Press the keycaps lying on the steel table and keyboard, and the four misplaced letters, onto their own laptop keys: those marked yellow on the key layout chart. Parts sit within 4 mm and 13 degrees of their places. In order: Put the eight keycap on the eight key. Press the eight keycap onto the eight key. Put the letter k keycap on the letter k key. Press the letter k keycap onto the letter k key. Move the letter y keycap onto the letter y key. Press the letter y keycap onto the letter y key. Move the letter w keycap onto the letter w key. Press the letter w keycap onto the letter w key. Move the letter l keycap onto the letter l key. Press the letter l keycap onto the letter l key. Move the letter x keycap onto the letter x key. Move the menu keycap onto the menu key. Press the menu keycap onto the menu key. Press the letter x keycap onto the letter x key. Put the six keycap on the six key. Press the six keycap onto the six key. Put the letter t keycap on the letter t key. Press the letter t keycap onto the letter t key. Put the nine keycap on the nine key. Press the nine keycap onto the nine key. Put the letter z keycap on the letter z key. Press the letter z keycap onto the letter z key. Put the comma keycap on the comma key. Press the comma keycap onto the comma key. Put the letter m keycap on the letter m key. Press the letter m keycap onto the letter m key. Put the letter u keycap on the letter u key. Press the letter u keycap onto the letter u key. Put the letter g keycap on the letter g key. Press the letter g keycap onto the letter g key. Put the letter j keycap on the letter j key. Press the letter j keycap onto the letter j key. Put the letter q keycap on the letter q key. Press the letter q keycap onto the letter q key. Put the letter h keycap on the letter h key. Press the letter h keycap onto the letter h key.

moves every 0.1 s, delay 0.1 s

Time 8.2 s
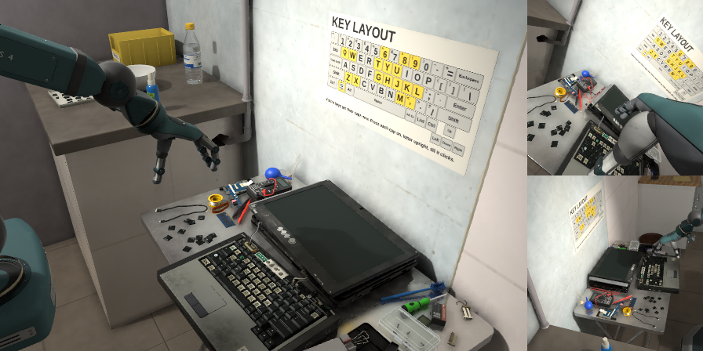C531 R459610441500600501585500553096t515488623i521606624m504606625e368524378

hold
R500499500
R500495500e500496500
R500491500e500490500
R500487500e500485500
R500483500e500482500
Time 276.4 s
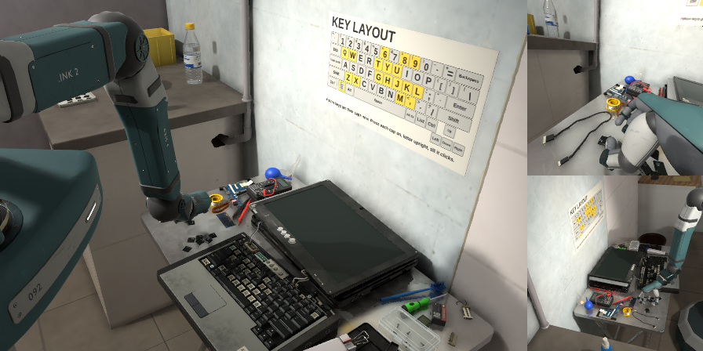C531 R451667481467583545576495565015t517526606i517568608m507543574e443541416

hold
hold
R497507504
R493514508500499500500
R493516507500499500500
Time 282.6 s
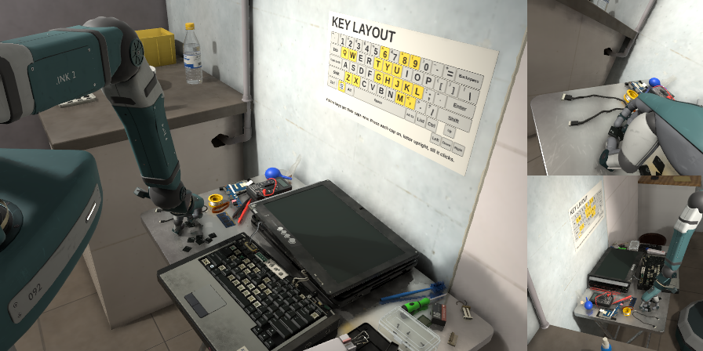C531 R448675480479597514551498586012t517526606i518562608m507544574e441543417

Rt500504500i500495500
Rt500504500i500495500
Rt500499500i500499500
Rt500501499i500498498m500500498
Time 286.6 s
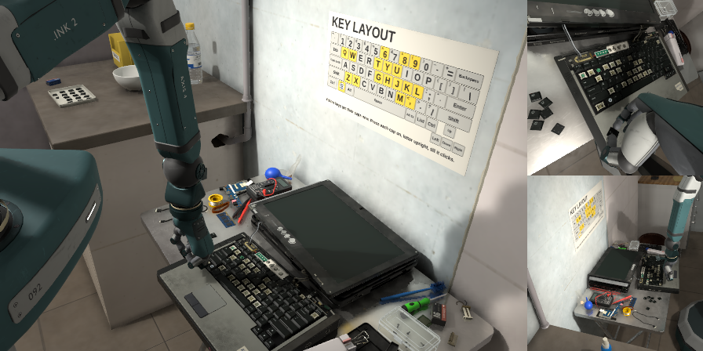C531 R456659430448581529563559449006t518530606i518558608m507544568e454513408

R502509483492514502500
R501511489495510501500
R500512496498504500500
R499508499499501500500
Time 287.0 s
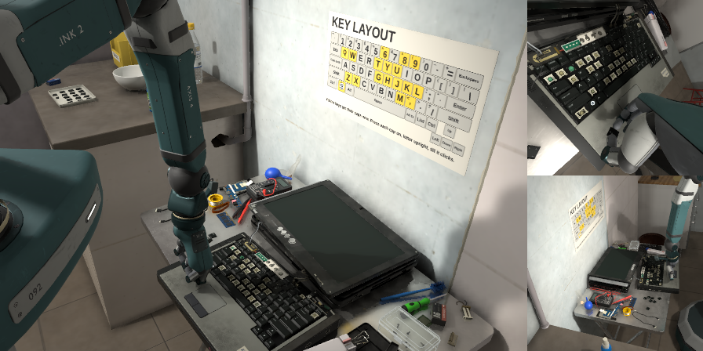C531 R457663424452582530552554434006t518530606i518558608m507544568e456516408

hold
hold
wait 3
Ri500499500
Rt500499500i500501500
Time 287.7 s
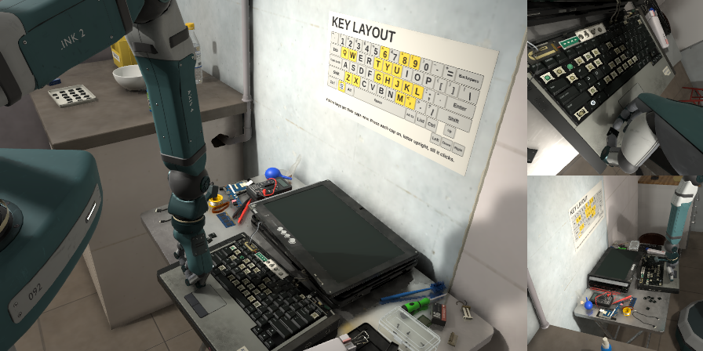C531 R457664424452582530551554434006t518530606i518558608m507544568e456518408

Rt500496500i500503500
Rt499494500i499506499
Ri498511500m500500503
Rt499498500i498511500m500500505
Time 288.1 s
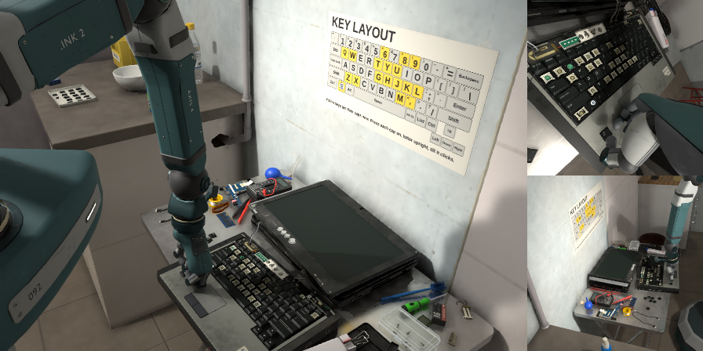C531 R457664424452582530551554434011t518527606i518560607m507544568e456518408

Ri499511501
Ri499509501m499500503
Ri499508501m499500502
R502501498i499508502
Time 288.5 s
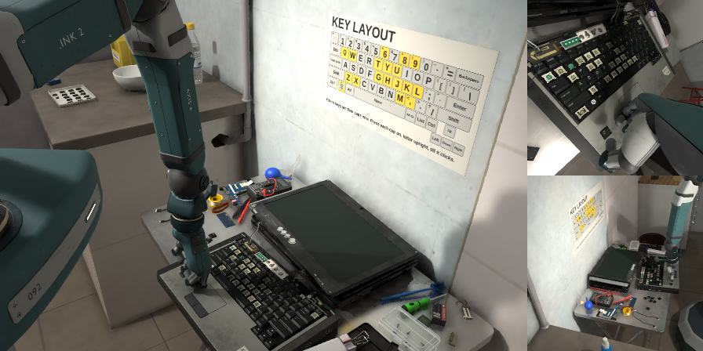C531 R456664425452582530551554433016t517524606i517568606m507544573e456518408

R503495498m500500501
R503490498
R502492499i500500501
Ri500495500
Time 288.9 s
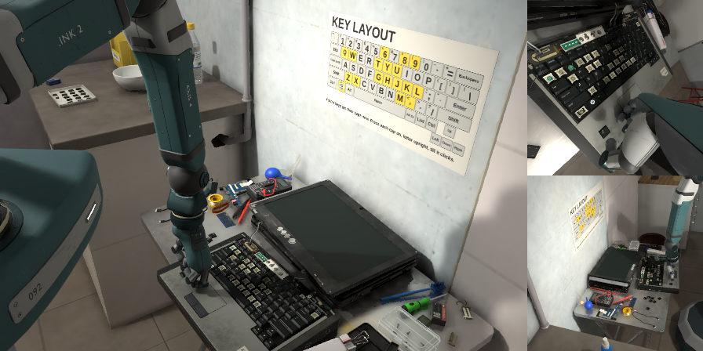C531 R456661425452582530551554434020t517524606i516575608m506544574e456516408

hold
Ri500496499
R501500499501498500500i500499499
R501499499507490499500t500501500i500498499m500500499
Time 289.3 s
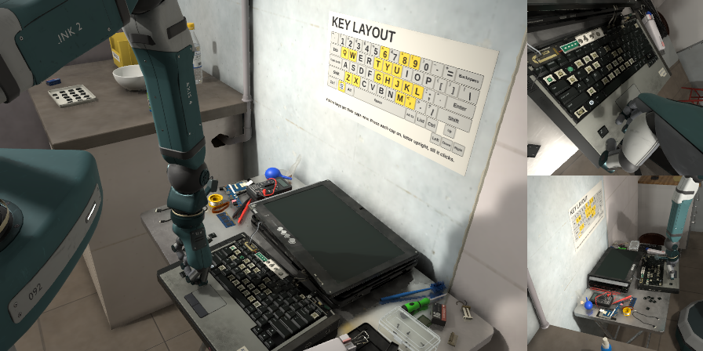C531 R457661424452582530551554434018t517524606i517570608m506544574e456515407

R502498499512481497500i500498500m500500501
R502498498514477496500i500498500m500500499
R502499497513476494500i500500501m500500501
R502500498513475493500t500501500i500498500m500500499
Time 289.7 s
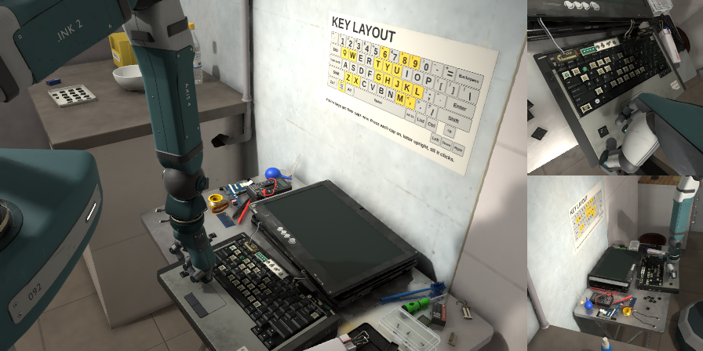C531 R457660424448580530567560457016t517525606i517568607m506544574e457513406

R501500499512475491500t500499500i500499500m500500501
R501499498511476490500t501500501
R502499498511477489500
R502500498510477488500
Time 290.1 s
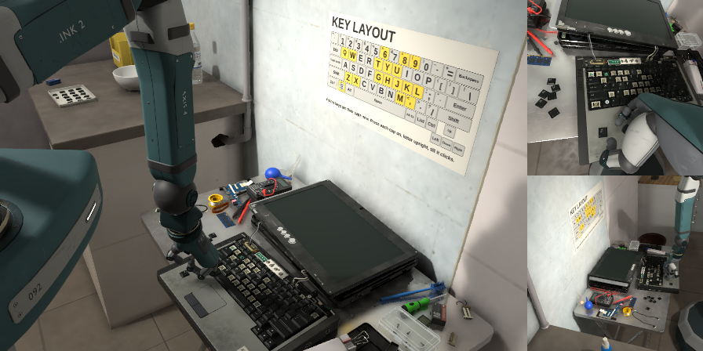C531 R458660423448582524584554496015t517525606i517567608m506544574e459514405

R501500499509477487500t500501500
R501500499508477486500
R501500499508478484500
R500500498508478484500
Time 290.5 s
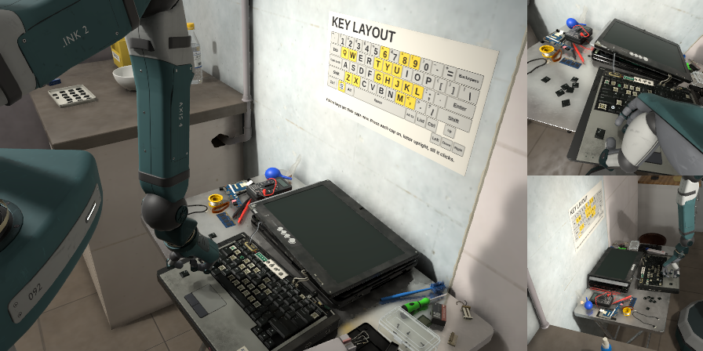C531 R459660422458589518587535534015t517526607i517567608m506544574e460517406

R500500499507479483500
R501500499506479482500
R501500499505481482500
R500500499503489489500
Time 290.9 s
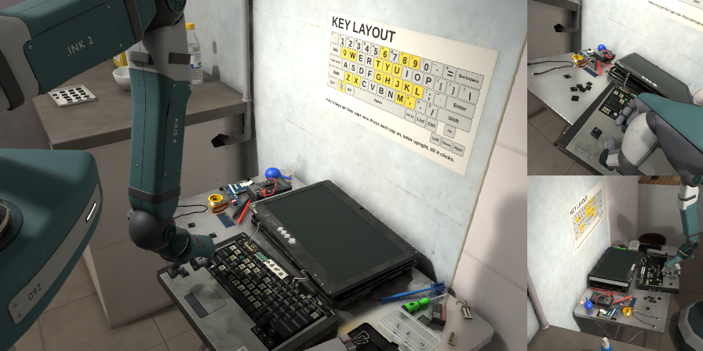C531 R461660422477596517577508564014t517526607i517567608m506544574e461522407

hold
hold
hold
hold
hold
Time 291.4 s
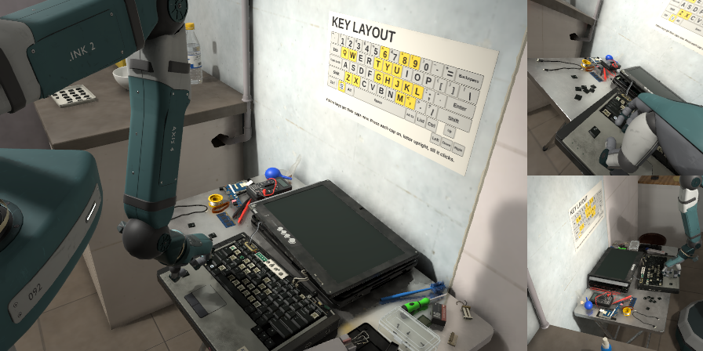C531 R461660421484597517570499571014t517526607i517567608m506544574e461524407

hold
R495506505505503503500
R490513510509507506500
R489515511509507506500
R491514509508506506500
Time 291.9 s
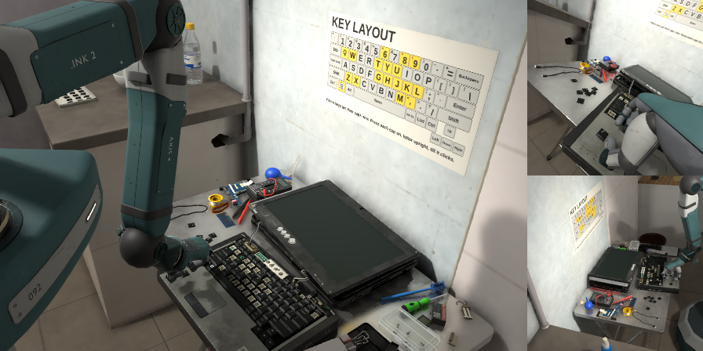C531 R458664425480594526575497566014t517526607i517567608m506544574e459529409

R495512505
R498509502
hold
R500502500
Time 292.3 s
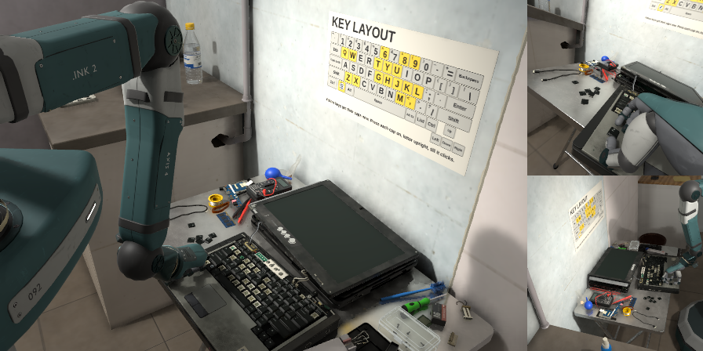C531 R456668427478592532578497563014t517527606i517567608m506544574e457537411

Rt500499501
R501502500
Rt500504501i500495500
Ri501495500
Ri501495500
Ri501495500
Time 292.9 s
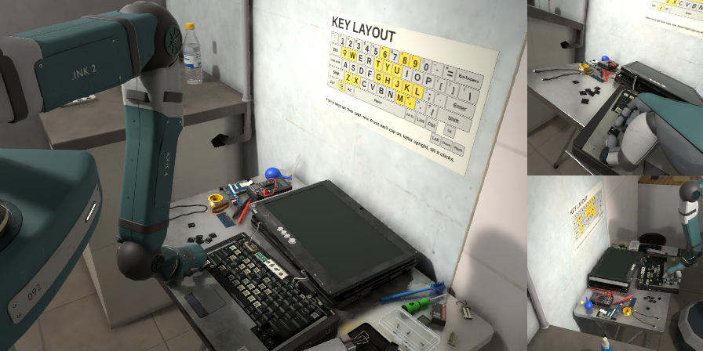C531 R456668427478592532578497563009t518529606i518564608m506544574e457537411

Rt499502501i500495500
Ri500495500
Rt499503501i500495500
Rt499500500i500498499m500500499
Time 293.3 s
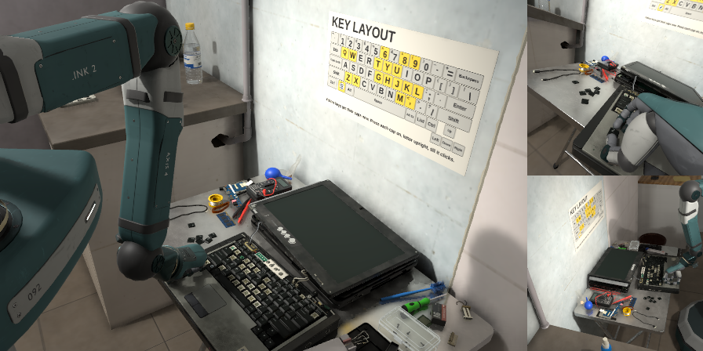C531 R456668427478592532578497563006t518531606i518560609m506544574e457537411

Rt500501499i501497498m500500497
hold
Rt500504499i501495498m500500497
Rt499503499m500500497
hold
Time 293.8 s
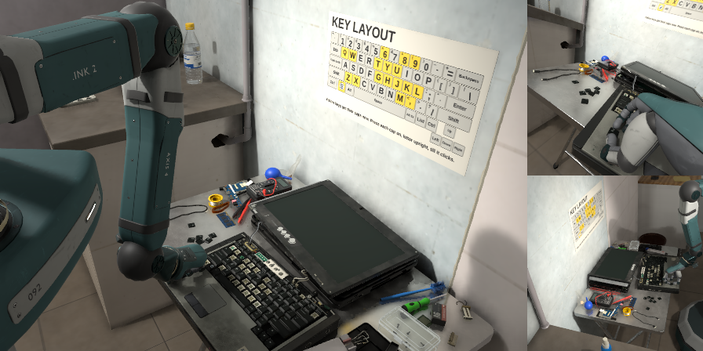C531 R456668427478592532578497563006t519531606i518560608m506544572e457537411

Rt499503499m500500497
hold
R500502501496495497500
R500502502492490494500m500500498
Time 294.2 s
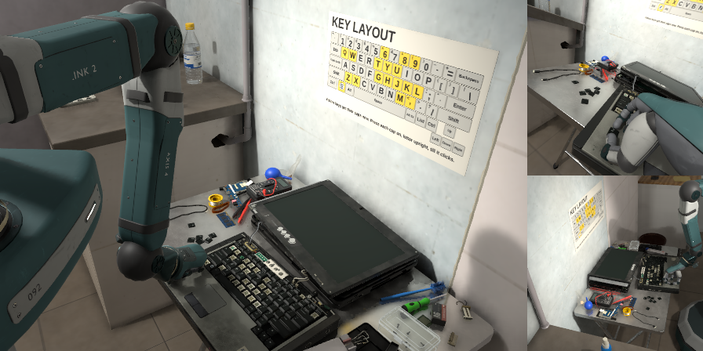C531 R456668427478592531577497563005t519531607i518560609m506544568e457537411

R500502502491487492500
R500502501491487492500
R501502501494492495500
R500502500
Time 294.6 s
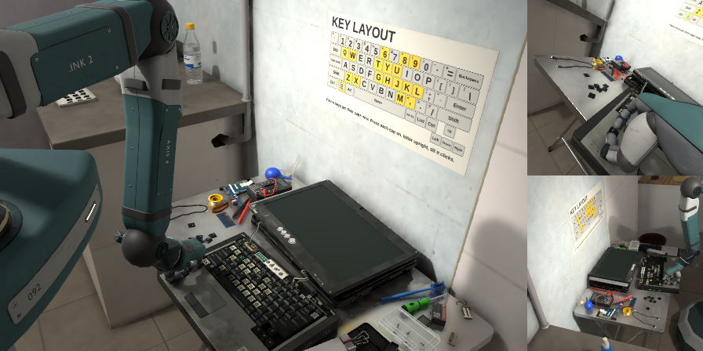C531 R456668427484597516565498576005t520531607i518560609m506544566e456532411

hold
hold
Rt499501499i500497499
Rt501500500i500499500
Rt500498500i500502500
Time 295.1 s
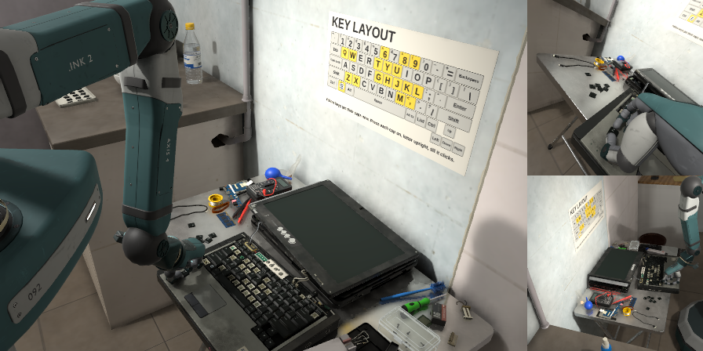C531 R456668427484598515564498577005t519531607i518560609m506544566e456532411

Rt500495501i500505500
Rt499493501i499510500m500500502
Rt498491502i499510500m500500505
Rt497492502i499508500m500500506
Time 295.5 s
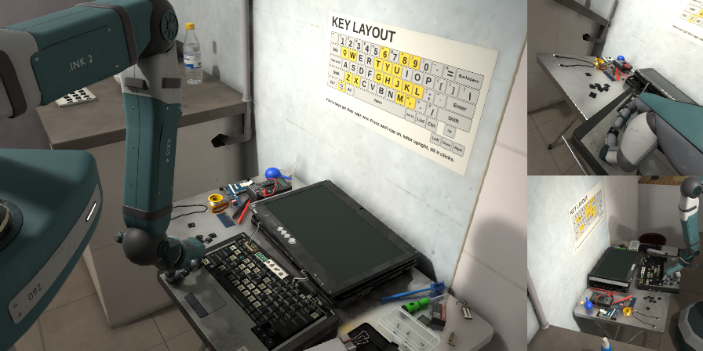C531 R456668427484598515564498577010t520529606i518564608m506544566e456532411

Rt497493500i499505499m500500505
Rt497497500i499502499m500500504
Rt499502500i500496499m500500501
Rt500504500m500500497
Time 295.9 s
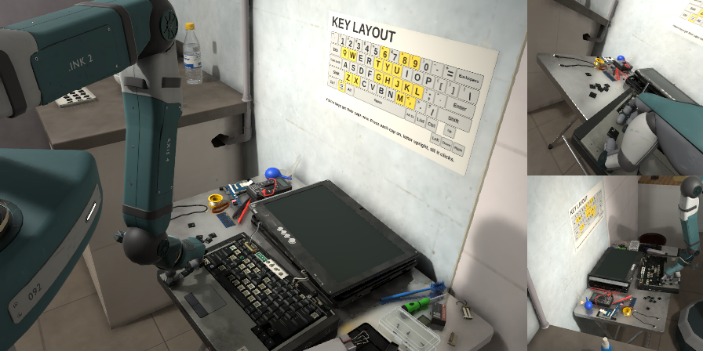C531 R456668427484598515564499577019t518523606i517572607m506543573e456532411

Ri501495500
Rm500500497
R501501500i500499500m500500497
Ri500499500m500500497
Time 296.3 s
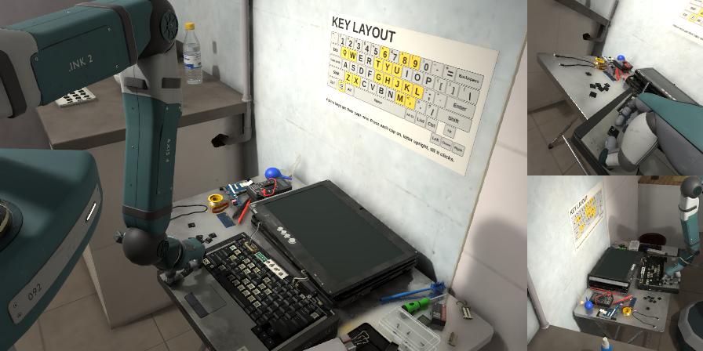C531 R456668426484598515564499577013t518527605i518566607m506544570e456532411

R500501500502502501500t499501501
R500500499505507504500
R500500499505508505500t500502501i500499500
R500501499i500499500
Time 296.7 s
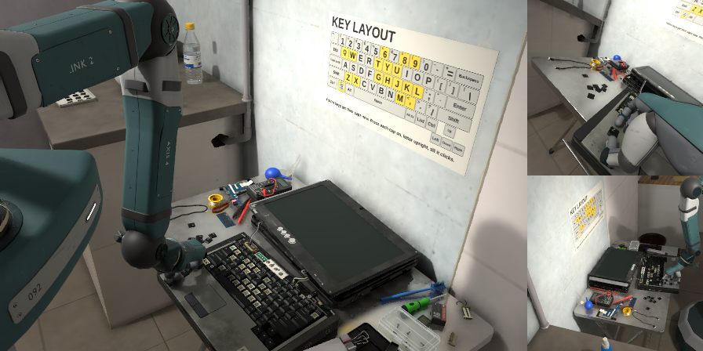C531 R456668427481596520569498572012t517528606i518566607m506544567e456533411

R500502500i500499500m500500501
Rt500501500i500499500
Ri500499500
Ri500499500
R501501500t500501501i500499500
Ri500499500
R501499500t500501501i500499500
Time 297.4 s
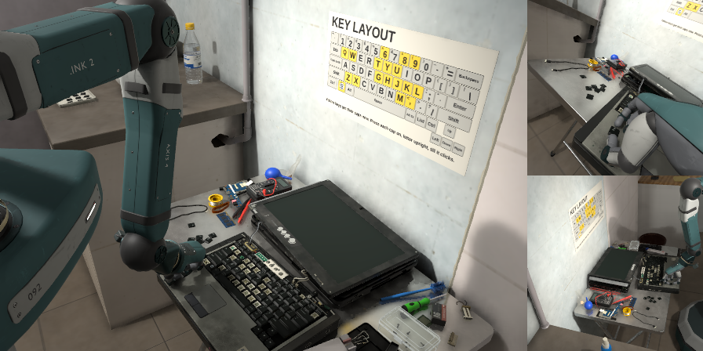C531 R456668426481596522570498571008t518530605i518564607m506544568e457534411

R501496500i500499500
R501489500t500501500i500499500
R500480500t500501500i500499500
R500481499t500504500i500496501m500500506
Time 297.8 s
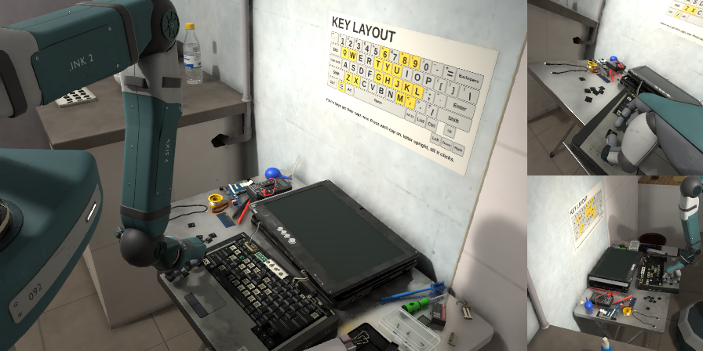C531 R456665427481596522570498571007t518531606i518563607m506544568e457531411

hold
R500498500t500504501i501496501
Ri501495500
Rt500502500i501495500
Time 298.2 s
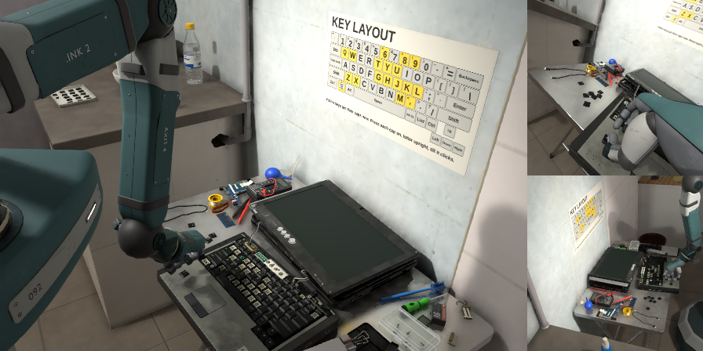C531 R456661427481596522570498571001t518535607i518559608m506543574e456526410

Rt500502500i500495500
R500498500t500497500i500495500
R500497500t500500499i500498499m500500499
Rt500501499i500498499m500500497
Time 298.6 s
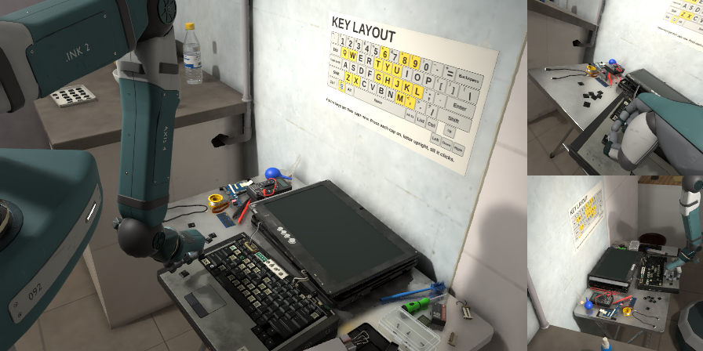C531 R456660427481596522570498571000t518535607i519553608m506543574e456526410

R500499500t500504500i500498500m500500501
Rt500504500m500500501
Rt500504500i500499500
R501500498t500495500i499510500
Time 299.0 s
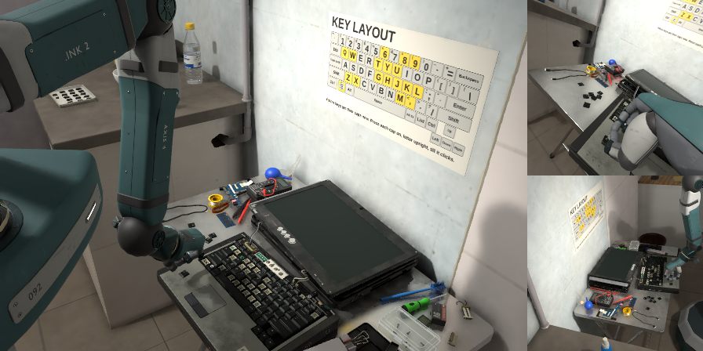C531 R456660427481596522570498571000t518538606i519551608m506543574e456525410

R506500494499501499500t499489500i498516499
R510501490499501498500t499487501
R508501493499501499500t500491502
Rt500496500
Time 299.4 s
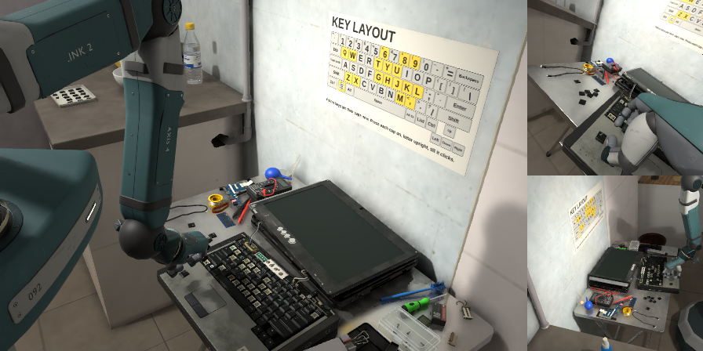C531 R459660424483596521571498570011t517528607i517566608m506543574e459525409

hold
hold
hold
R496507504500498500500
R493513507500497500500
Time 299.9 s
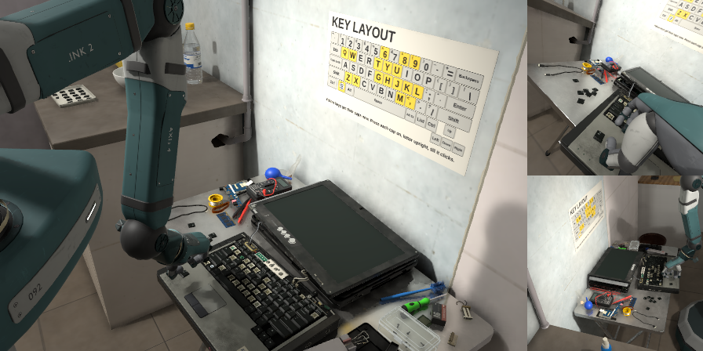C531 R459660424483596521571498570014t517526607i517567607m506543574e459525409

R493515506500497500500
R495513505
R497510502
R499508501
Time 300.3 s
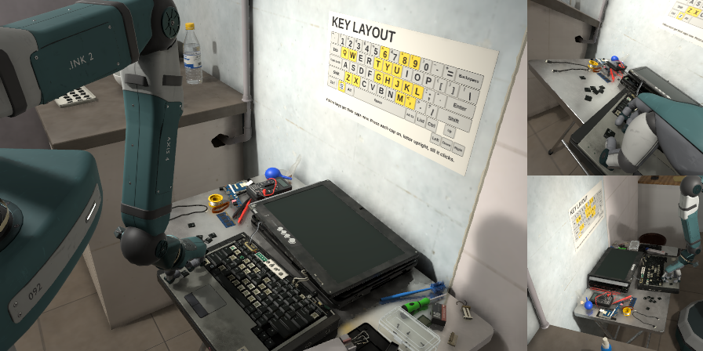C531 R456666426482596520569498573014t517526606i517567607m506543574e457531411

hold
hold
hold
Rt500504500i500495500
hold
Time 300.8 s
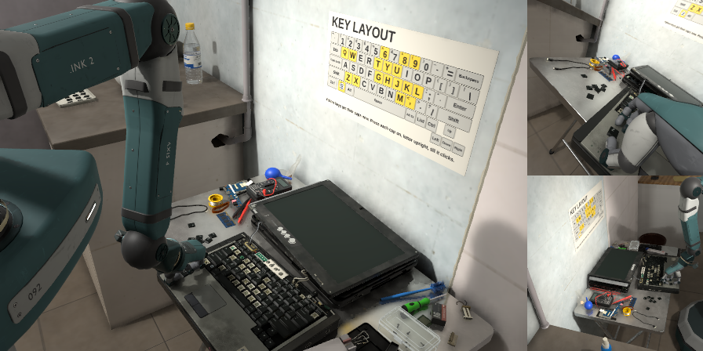C531 R456668427482596520569498573014t517526606i517567607m506543574e457533411

hold
Rt500503501i500495500
Ri501495500
Rt500498501i501495500
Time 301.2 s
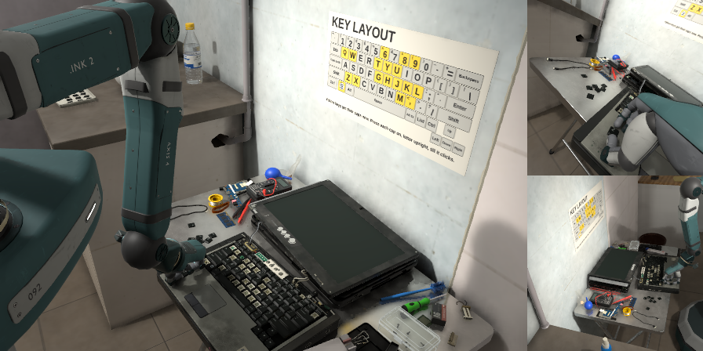C531 R456668427482596520569498573007t518531606i518561608m506543574e457533411

Rt499496500
Rt500500499i500498499m500500499
Ri500500499m500500497
Rt500502500i500500499
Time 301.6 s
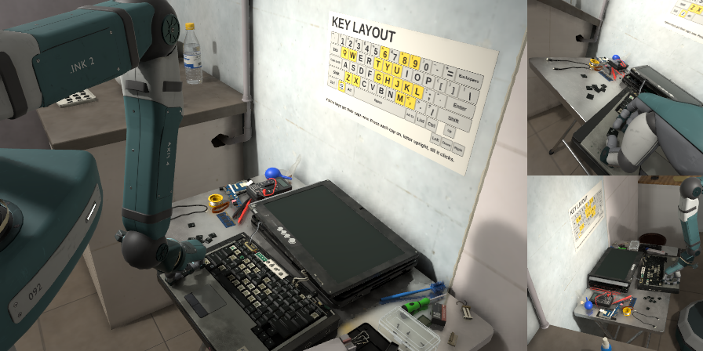C531 R456668427482596520569498573007t518529605i518559608m506543573e457533411

Ri500499499m500500497
Rm500500497
Rt500501500
hold
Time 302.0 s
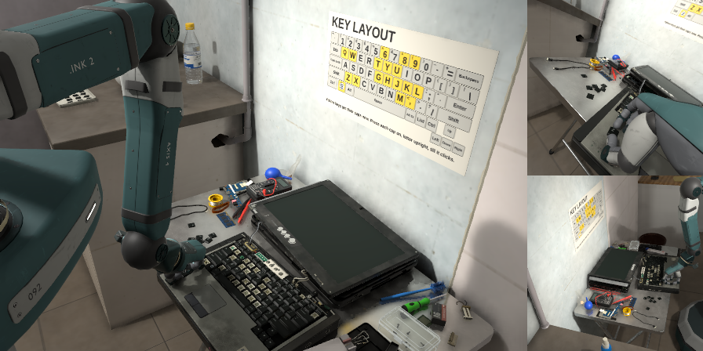C531 R456668427482596520569498573006t518530605i518560608m507544570e457533411

hold
hold
R500499500
R500496500
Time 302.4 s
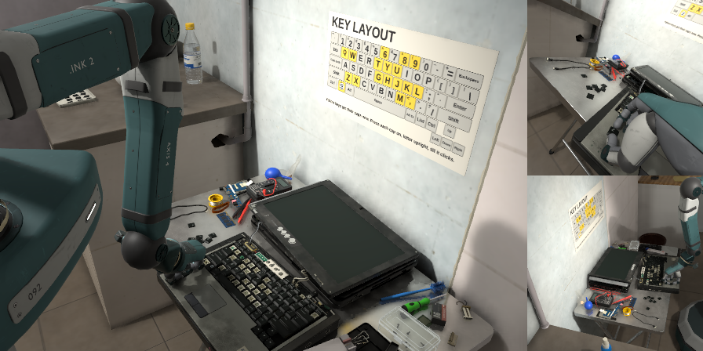C531 R456668427482596520569498573006t518531606i518560608m507543569e457533411

R500489500
R500480500
R500481499
R500491499
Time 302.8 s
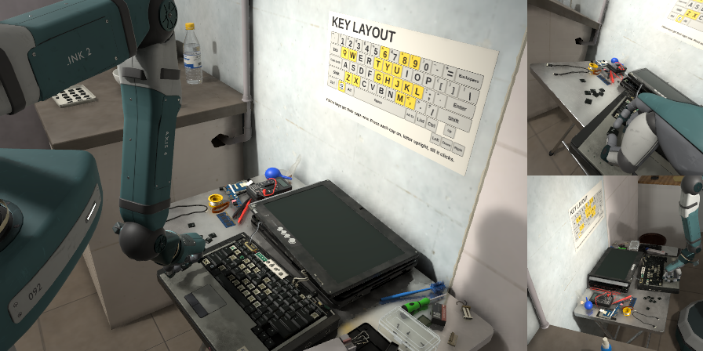C531 R456662427482596520569498573006t518531606i518560608m507543569e456528410

R500498500
hold
hold
R520500506501505500500
R540502511502511501500
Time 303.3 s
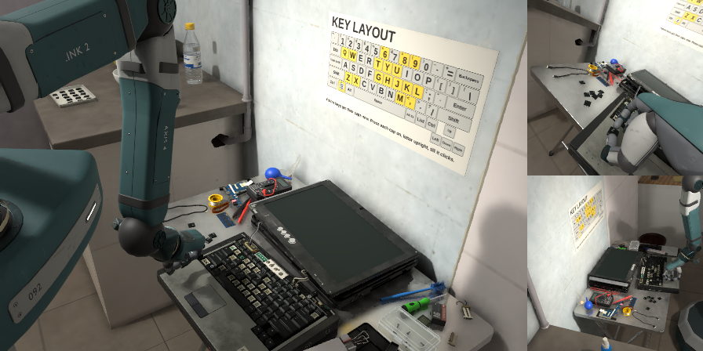C531 R456661426482596520569498573006t518531606i518560608m507543569e456526410

R546507512502512502500
R542512510502511501500
R527509505501507500500
hold
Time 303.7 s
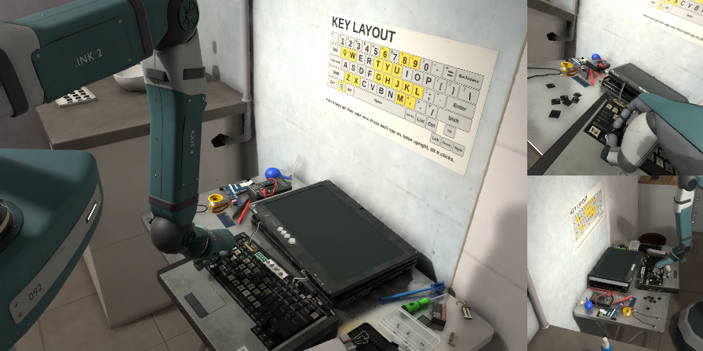C531 R474664432483595526580498560006t518531606i518560608m507543569e466528405

hold
hold
R501500500500500500500
hold
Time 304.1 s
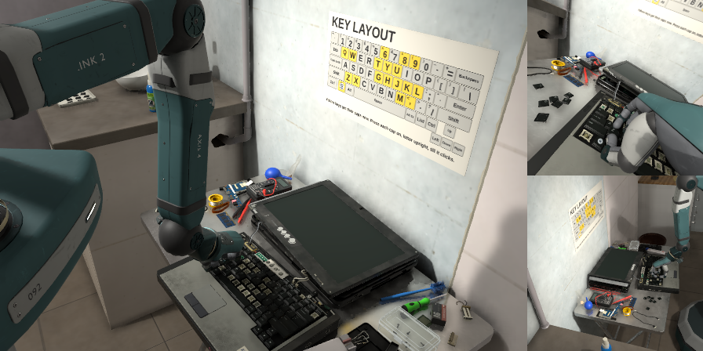C531 R476665432484595526581497559006t518531606i518560608m507543569e467528405

hold
hold
R500502500499498499500
R500505500497496498500
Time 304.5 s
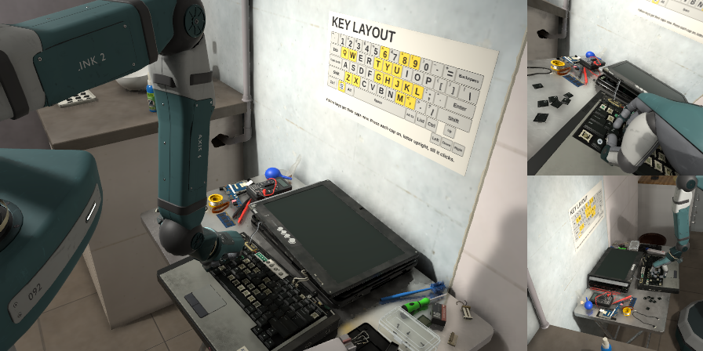C531 R476665432484595526581497559006t518531606i518560608m507543569e467528405

R500506500
R500505499
hold
hold
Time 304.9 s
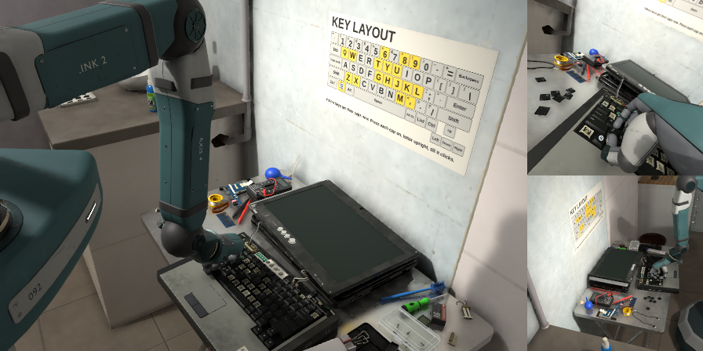C531 R476667432485596523579498562006t518531606i518560608m507543569e467530405

hold
R499500500
R497500500500499500500
hold
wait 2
